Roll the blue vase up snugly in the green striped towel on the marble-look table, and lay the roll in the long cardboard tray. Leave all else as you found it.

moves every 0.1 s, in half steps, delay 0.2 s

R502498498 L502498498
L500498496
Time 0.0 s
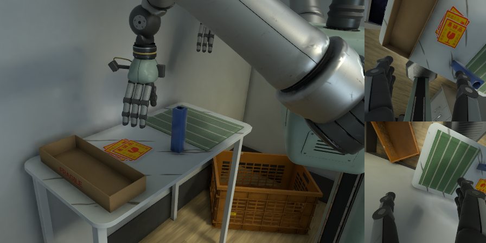C526 R530558558499600500475499403126t500425645i523574647m500574647r477574647e596479519 L478584432500600500525500597126t500576645i523426647m500426647r477426647e492495361

L498498494 B500499499
L499498492 B499498499
L499498490 B499497498
L497498486500498500500 B499496498
L495498484 B499495497
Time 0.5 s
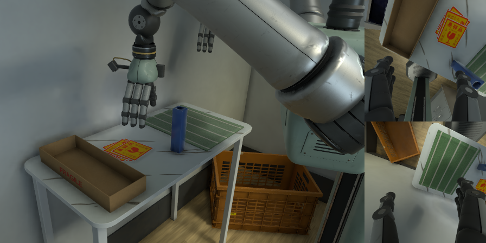C526 R530559558499600500475499403126t500425645i523574647m500574647r477574647e597479520 L477584432500600500525500597126t500576645i523426647m500426647r477426647e492494361

L493500482 B498494496
L491500479500498500500 B497493496
L491498477 B497492496
L492498473 B497492495
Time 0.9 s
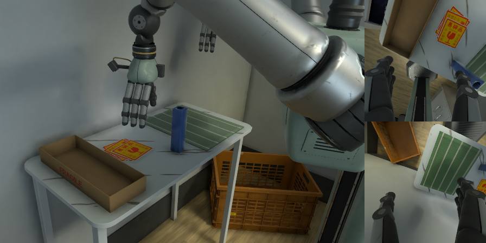C526 R533559561499600500474499404126t500425645i523574647m500574647r477574647e599479522 L477584432500600500525500597126t500576645i523426647m500426647r477426647e492495361

L488498471500498500500 B497491494
L486498469500496500500 B497490493
L486498467 B497489493
R502498498 L486498467500498500500 B497489493
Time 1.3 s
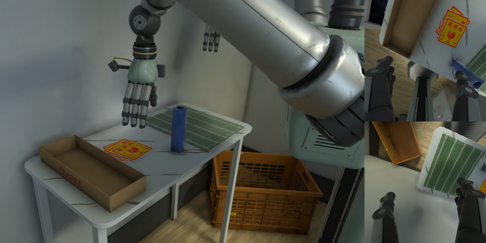C526 R538559565499600500472499404126t500425645i523574647m500574647r477574647e603479525 L478584432500600500525500597126t500576645i523426647m500426647r477426647e493495361

L484498465500496500500 B496488493
L485498461 B496487492
L485498459500496502500 B495486491
L483498461500496502500 B495486491
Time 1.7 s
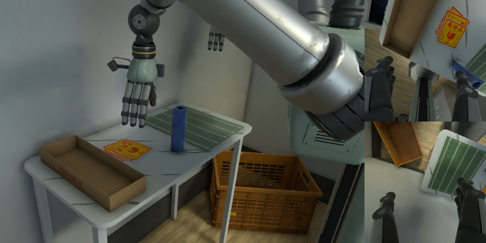C526 R544559571499600499470499405126t500425645i523574647m500574647r477574647e608479529 L477584432500600500524500597126t500576645i523426647m500426647r477426647e494495362

L483500459500496500500 B495486491
L481500455 B496485491
L479498455500496500500 B496485491
L479498455500496500500 B495485490
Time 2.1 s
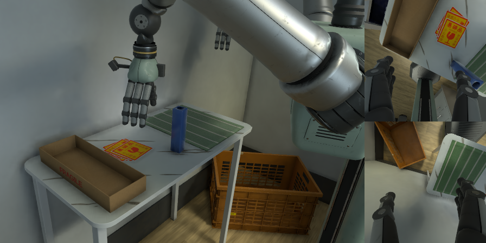C526 R554559578499600499467499406126t500425645i523574647m500574647r477574647e617479535 L478584432500600500524500597126t500576645i523426647m500426647r477426647e497495362

L481498455500496500500 B495484490
L481498453500496500500e504498468 B495484490
L479498453500496500500 B495484490
L479498455500496500500 B494484490
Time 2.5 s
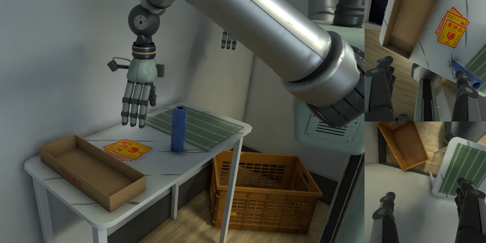C526 R561559584499600500465499406126t500425645i523574647m500574647r477574647e623479539 L478584432500600500525500597126t500576645i523426647m500426647r477426647e499496363

L479498453500496500500 B495484490
L477498450500496502500 B495483490
L477498452500496502500 B495483490
L479498455500496500500 B494484490
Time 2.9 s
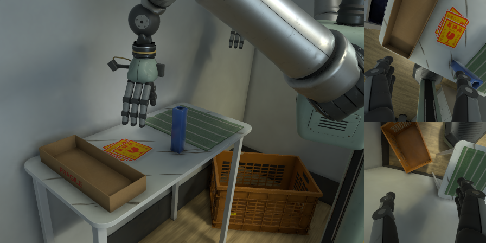C526 R571559592499600500462499408126t500425645i523574647m500574647r477574647e632479545 L478584432500600500525500597126t500576645i523426647m500426647r477426647e503496364

L481498455500496500500 B495485490
L481500453500496500500 B495484490
L479500455500496500500 B495484490
L479498457500496500500 B495485491
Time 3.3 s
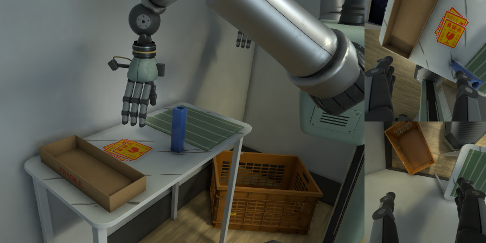C526 R582559599499600500459499409126t500425645i523574647m500574647r477574647e642479551 L478584432500600500525500597126t500576645i523426647m500426647r477426647e507498366

L483496459500496500500 B496486491
L483500457500496500500e507500478 B496486491
L483500459500496502500 B495487492
L483498461 B495487492
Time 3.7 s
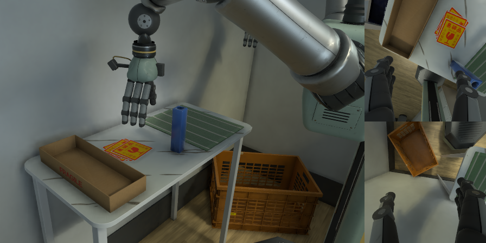C526 R591559605499600500457499410126t500425645i523574647m500574647r477574647e648479554 L478584433500600501525499597126t500576645i523426647m500426647r477426647e510499367

L484498463500498500500 B496487492
L484498467500496500500 B497488492
L486500469 B497489493
L488500471500498500500 B497490494
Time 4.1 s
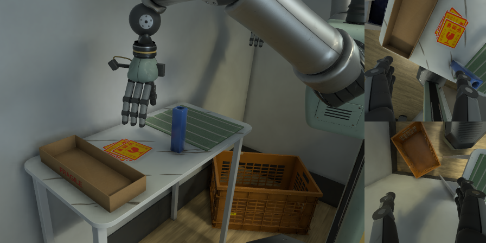C526 R599558610499600500454499411126t500425645i523574647m500574647r477574647e655479558 L478584432500600501525499597126t500576645i523426647m500426647r477426647e514500369

L488498471500498500500 B497491494
L490498473 B497491495
L490498475500498500500 B497492495
L491498479 B498493496
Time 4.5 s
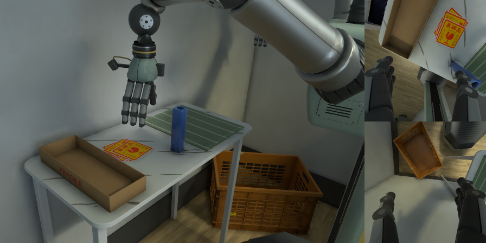C526 R606558614499600500452499412126t500425645i523574647m500574647r477574647e661479561 L478584433500600501525499597126t500576645i523426647m500426647r477426647e517501371

L493500482500498500500 B498494496
L493500484 B498495497
L495500486 B499496497
L499498490 B499497498
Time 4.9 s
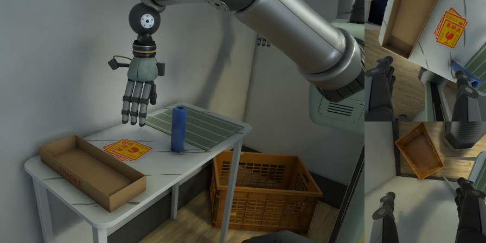C526 R611559617499600500451499413126t500425645i523574647m500574647r477574647e666479563 L478584433500600500525499597126t500576645i523426647m500426647r477426647e519502373

L499498492500498500500 B499497499
hold
L500498496
L500500498
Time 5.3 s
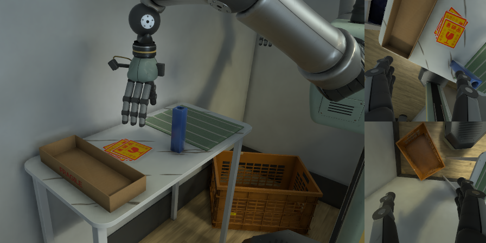C526 R613558618499600500451499413126t500425645i523574647m500574647r477574647e667479564 L478584433500600500524499597126t500576645i523426647m500426647r477426647e520502373

hold
hold
hold
hold
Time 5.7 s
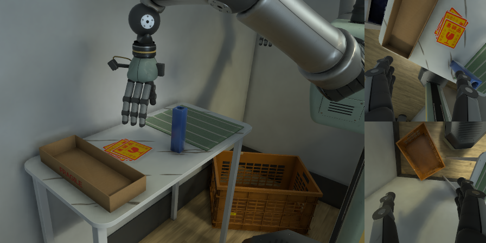C526 R613558618499600500451499413126t500425645i523574647m500574647r477574647e667479564 L478584433500600500524499597126t500576645i523426647m500426647r477426647e520502373

hold
R504502500500500502500
R508504501498502506500
R512506501497504508500
R514510503495504510500
R514514503495502514500
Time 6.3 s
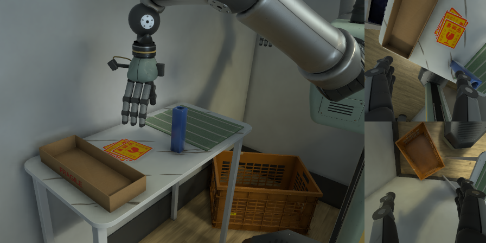C526 R614559618497600499450497414126t500425645i523574647m500574647r477574647e670481564 L478584433500600500524499597126t500576645i523426647m500426647r477426647e520502373

R512518503495502516500
R510522501493504516500
R508526499491504517500e539536513
R502532496491502521500e543542513
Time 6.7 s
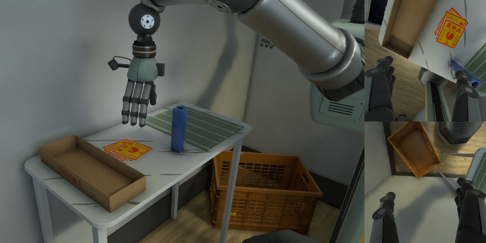C526 R616562619488599496449490415126t500425645i523574647m500574647r477574647e677486566 L478584433500600500524499597126t500576645i523426647m500426647r477426647e520502373

R496534494490502523500
R487538491488500525500
R477540486486498525500
R465542480486496527500
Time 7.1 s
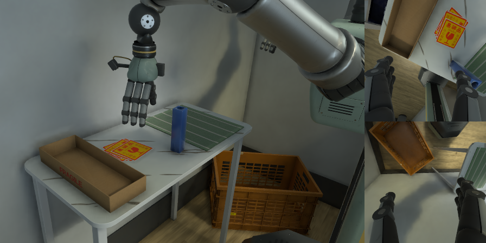C526 R616569618473596489450476417126t500425645i523574647m500574647r477574647e687495569 L478584433500600500524499597126t500576645i523426647m500426647r477426647e520502373

R452538473486494529500
R438536466486492529500e516588529
R425532459486490529500e500592534
R411524452486486531500e490590533
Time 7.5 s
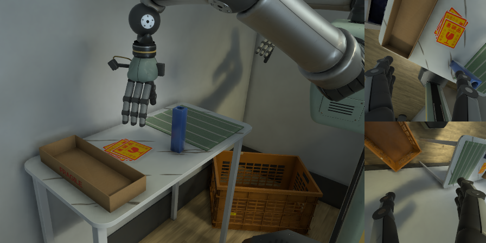C526 R608579615454586478459458419126t500425645i523574647m500574647r477574647e694511574 L478584433500600500524499597126t500576645i523426647m500426647r477426647e520502373

R402514443488484531500e478588533
R392502433490482529500e466580534
R389494422490476529500e450572535
R393494417494472528500e440566532
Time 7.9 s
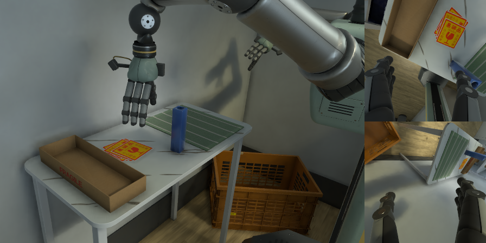C526 R585584603438569463481441422126t500425645i523574647m500574647r477574647e690534583 L478584433500600500524500597126t500576645i523426647m500426647r477426647e520502373

R398496411500470524500e434556530
R402492405505468522500e424540527
R403484395507464522500e412530526
R409480392509464521500e408518522
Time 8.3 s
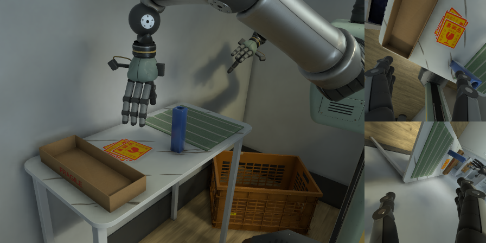C526 R562584585436556448509438422126t500425645i523574647m500574647r477574647e676546590 L478584433500600500524500597126t500576645i523426647m500426647r477426647e520502373

R419476390513466521500e411512518
R431472391515466519500e411496514
R441472392517466517500e411484508
R449472396519468515500e411474506
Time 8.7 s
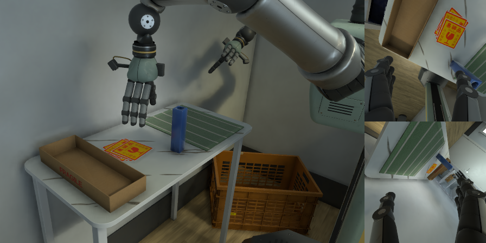C526 R542579561444551435540448425126t500425645i523574647m500574647r477574647e656548594 L478584433500600500524500597126t500576645i523426647m500426647r477426647e520502373

R457476399519468515500e416468498
R464478407521470513500e420458495
R474482416523472512500e426454491
R479484420523474512500e433448486
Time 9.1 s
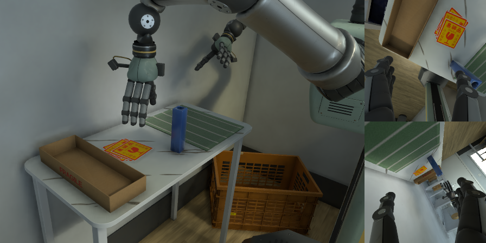C526 R532574541454554430561462430126t500425645i523574647m500574647r477574647e643543594 L478584433500600500524500597126t500576645i523426647m500426647r477426647e520502373

R485488431521476511500e443452484
R490490439521478509500e447450480
R493496449522480507500e453454481
R497496458520482507500e459458479
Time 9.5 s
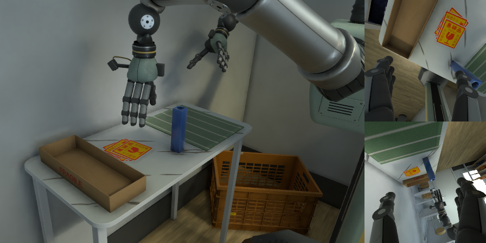C526 R526571522464564432578481441126t500425645i523574647m500574647r477574647e626530590 L478584433500600500524499597126t500576645i523426647m500426647r477426647e520502373

R498498466518486505500e467458480
R500498472516488505500e473460480
R499498478514490505500e477468482
R501500484512492505500e483474485
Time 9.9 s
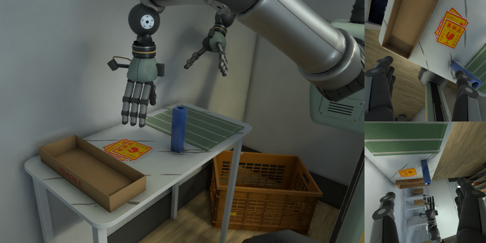C526 R525571513469572438586493449126t500425645i523574647m500574647r477574647e619520586 L478584433500600500524499597126t500576645i523426647m500426647r477426647e520502373

R501500488510494503500e487480489
R502500494506496500500e489488491
R502498496e494494496
hold
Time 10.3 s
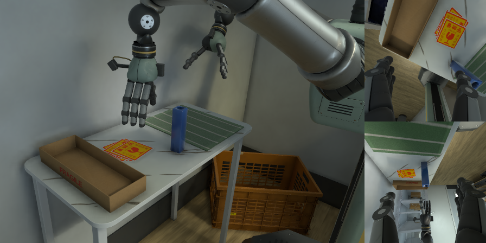C526 R524571510471576442589499454126t500425645i523574647m500574647r477574647e616516584 L478584433500600501524499597126t500576645i523426647m500426647r477426647e520502373

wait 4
R504498500
hold
R504498500
hold
